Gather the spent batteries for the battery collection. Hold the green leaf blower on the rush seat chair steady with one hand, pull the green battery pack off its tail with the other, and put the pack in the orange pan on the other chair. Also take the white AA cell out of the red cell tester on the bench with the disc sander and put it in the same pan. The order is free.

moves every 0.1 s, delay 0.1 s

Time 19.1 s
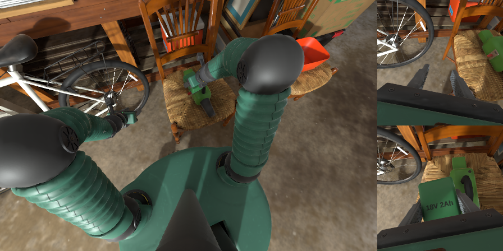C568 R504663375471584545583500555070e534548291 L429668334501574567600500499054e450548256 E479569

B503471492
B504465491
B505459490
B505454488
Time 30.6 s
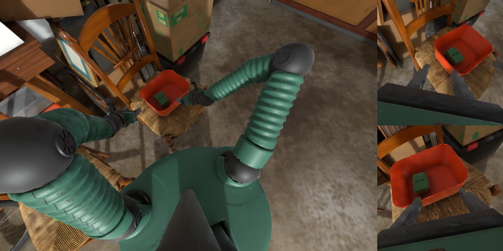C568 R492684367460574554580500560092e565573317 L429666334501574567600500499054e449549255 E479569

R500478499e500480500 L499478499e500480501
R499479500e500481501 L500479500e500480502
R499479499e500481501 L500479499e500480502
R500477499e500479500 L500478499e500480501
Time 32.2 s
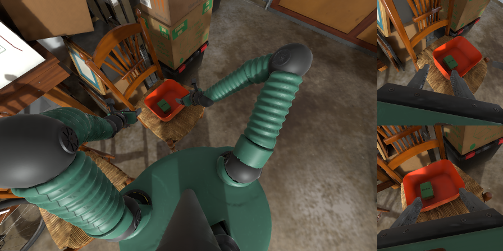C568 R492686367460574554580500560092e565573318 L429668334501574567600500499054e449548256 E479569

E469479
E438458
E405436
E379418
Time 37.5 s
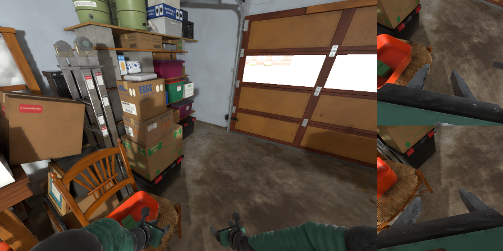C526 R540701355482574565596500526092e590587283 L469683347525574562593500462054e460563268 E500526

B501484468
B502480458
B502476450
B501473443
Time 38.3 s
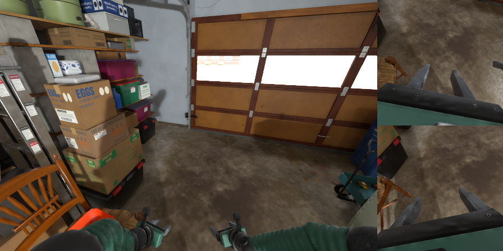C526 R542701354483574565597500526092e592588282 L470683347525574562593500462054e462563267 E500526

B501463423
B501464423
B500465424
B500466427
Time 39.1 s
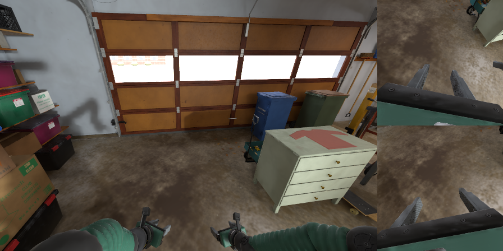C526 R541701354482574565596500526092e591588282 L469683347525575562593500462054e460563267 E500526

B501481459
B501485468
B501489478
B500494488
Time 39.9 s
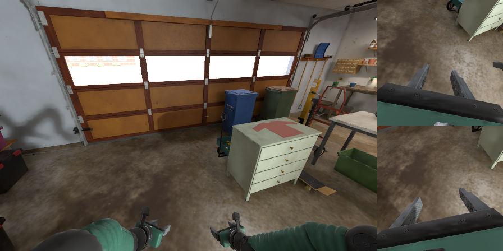C526 R541700355483574565597500526092e591587283 L470682347525574562593500462054e461563268 E500526

B513488464
B516485455
B519482447
B521480440
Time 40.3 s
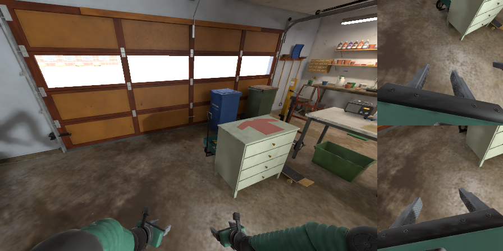C526 R542700355483574565597500526092e592588282 L470683347525574562593500462054e462563268 E500526

B523478434
B524477430
B525475426
B526474423
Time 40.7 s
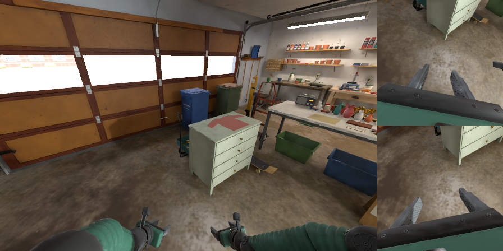C526 R542701354483574565597500526092e592588282 L470683347525574562593500462054e462563267 E500526

B527474422
B527474422
B526474424
B525475427
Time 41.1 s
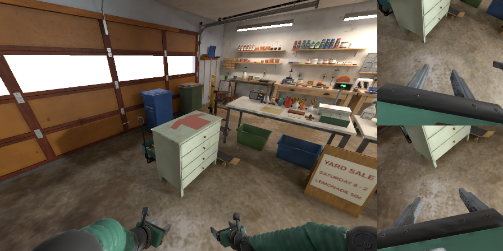C526 R542701354482574565597500526092e592588282 L470683347525575562593500462054e461563267 E500526

B524477431
B522479436
B520481442
B518483450
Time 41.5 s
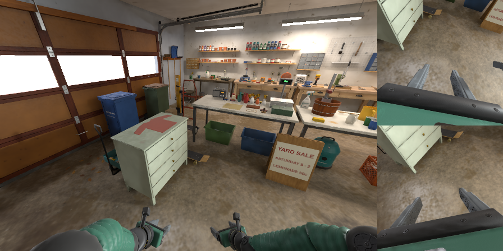C526 R541701354482574565596500526092e591587282 L470683347525575562593500462054e461563267 E500526

B515486458
B512489466
B509492475
B505495485
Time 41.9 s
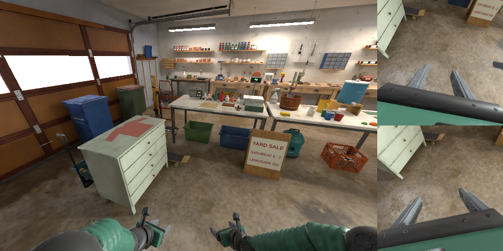C526 R541701354482574565596500526092e591588282 L469683347525575562593500462054e460563267 E500526

B503498494
B505499492
B511498482
B519495470
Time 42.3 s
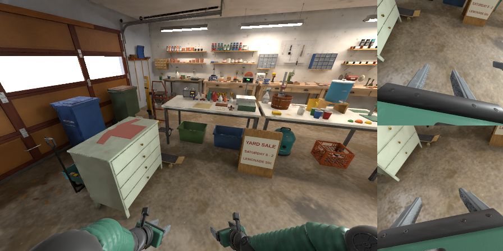C526 R541700355482574565597500526092e591587283 L470682347525574562593500462054e461563268 E500526

B526492459
B532491449
B537489440
B541488433
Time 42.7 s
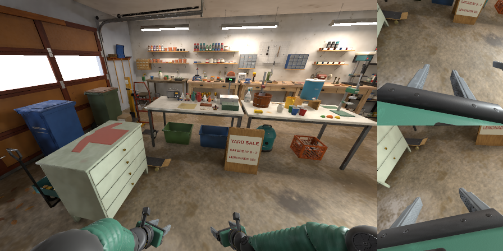C526 R542701355483574565597500526092e592588282 L470683347525574562593500462054e461563268 E500526

B544487429
B546486426
B546486426
B545487428
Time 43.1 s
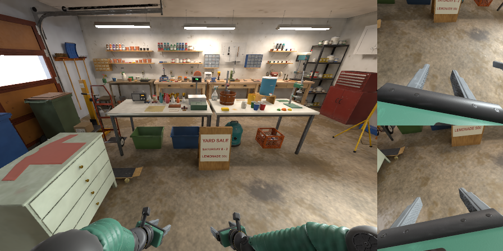C526 R542701355483574565597500526092e592588282 L470683347525574562593500462054e462563267 E500526

B543487431
B539488437
B534490445
R500498498500500500500 B528492454
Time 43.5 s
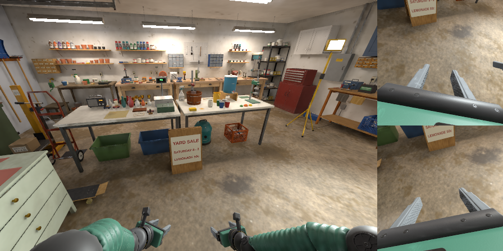C526 R542701354482574565597500526092e592587281 L470683346525575562593500462054e461563267 E500526

B522494465
B515497476
B507499488
hold
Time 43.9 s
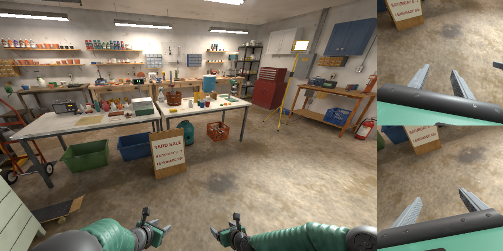C526 R541701354482574564596500526092e591587281 L469683346525575562593500462054e460563266 E500526

hold
hold
hold
hold
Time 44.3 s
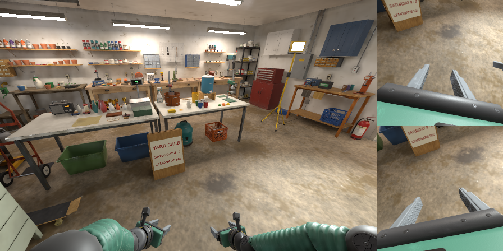C526 R542700355482574565596500526092e591587282 L470682347525574562593500462054e461563268 E500526

hold
hold
hold
hold
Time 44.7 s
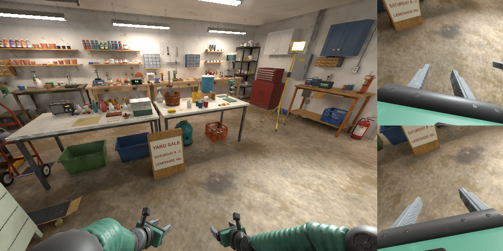C526 R542701355482574565597500526092e591587282 L470683347525574562593500462054e461563267 E500526

B501500499
B505498498
B510497497
B514496495
B518494493
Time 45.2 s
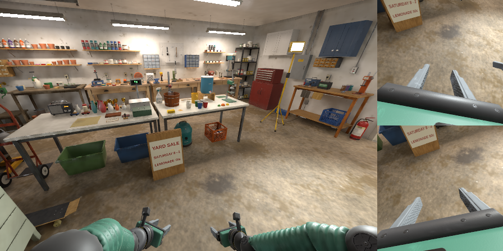C526 R542700355482574565597500526092e592588283 L470682347525574562593500462054e461563268 E500526

B522493492
B526492491
B530490489
B535488487
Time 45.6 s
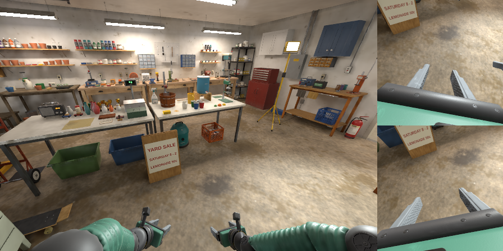C526 R542701355482574565597500526092e592588283 L470682347525574562593500462054e461563268 E500526

B539488486
B542487485
B545485483
B548484482
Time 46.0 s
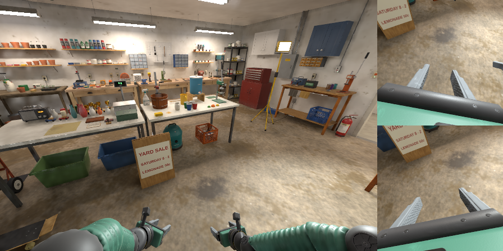C526 R542701355482574565597500526092e592588282 L470683347525574562593500462054e461563268 E500526

B551483482
B554482480
B557481479
B559480478
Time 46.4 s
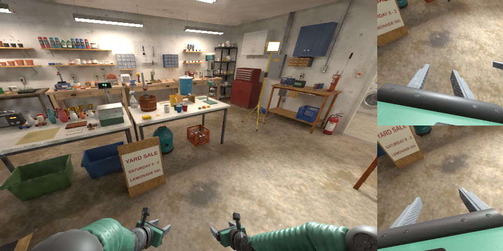C526 R542701355482574565597500526092e592588282 L470683347525574562593500462054e461563268 E500526

B561479477
B563479477
B565479477
B566478476
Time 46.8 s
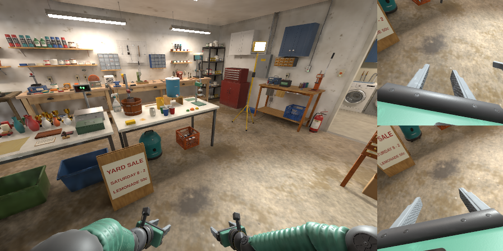C526 R542701355482574565596500526092e592587282 L470683347525574562593500462054e461563268 E500526

B567477475
B568477475
B569477475
B569477474
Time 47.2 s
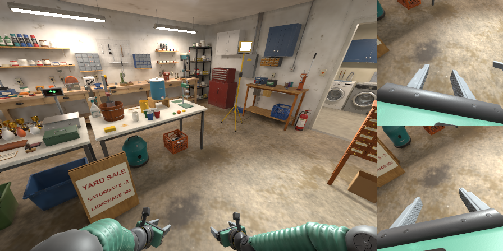C526 R542701355482574565596500526092e592587282 L470683347525574562593500462054e461563267 E500526

B569476474
B569476475
B568477475
B567478475
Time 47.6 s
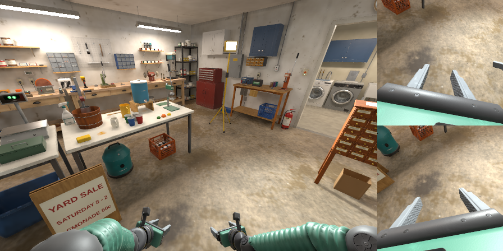C526 R542701354482574565596500526092e592587282 L470683347525574562593500462054e461563267 E500526

B566478476
B565478476
B564479476
B562480477
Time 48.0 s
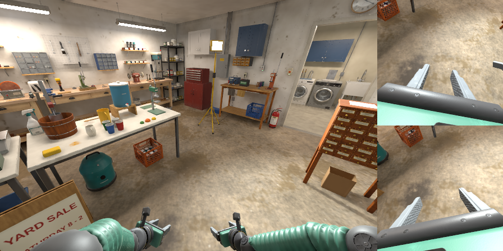C526 R542701354482574565596500526092e592587282 L470683347525574562593500462054e461563267 E500526

B559480479
B557481479
B555482480
B552483481
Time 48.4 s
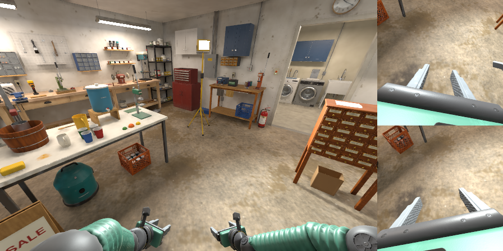C526 R542701354482574565596500526092e592587282 L470683347525575562593500462054e461563267 E500526

B548484482
B545485483
B542486485
B538487486
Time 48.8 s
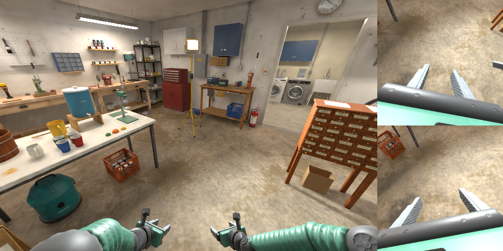C526 R541701354482574565596500526092e591587282 L470683347525575562593500462054e461563267 E500526

B535488487
B531490489
B527492490
B523493492
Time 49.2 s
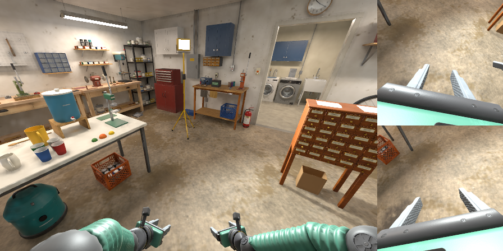C526 R541701354482574564596500526092e591587281 L470683346525575562593500462054e460563267 E500526

B518494493
B514495495
B510497496
B506498498
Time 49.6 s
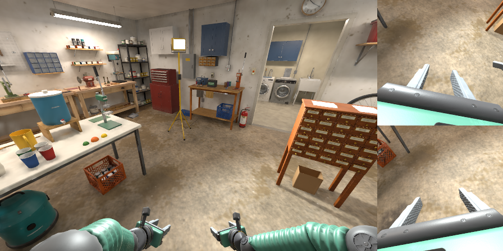C526 R541701354482574565596500526092e591587282 L470683347525575562593500462054e461563267 E500526

hold
B502500500
B505501500
B509500500
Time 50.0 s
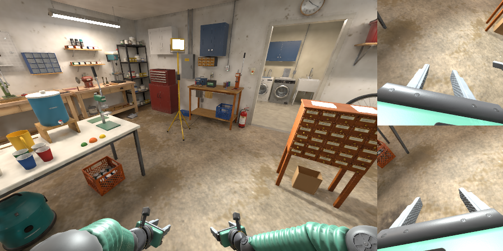C526 R541701355482574565596500526092e591587282 L470682347525574562593500462054e461563268 E500526

B512500500
B515500500
B519500500
B522500500
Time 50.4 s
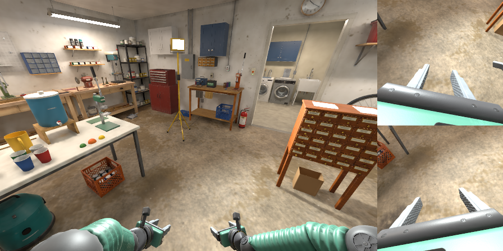C526 R541701355482574565597500526092e591588282 L470683347525574562593500462054e461563268 E500526

B525500500
B528500500
B531500500
B534500499
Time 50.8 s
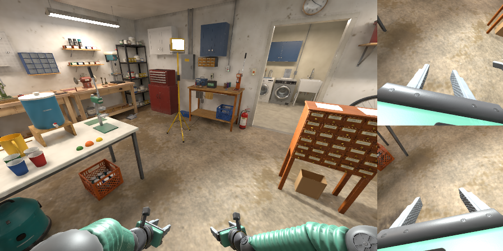C526 R542701355482574565597500526092e591588282 L470683347525574562593500462054e461563268 E500526

B537500499
B540500500
B543500500
B545500500
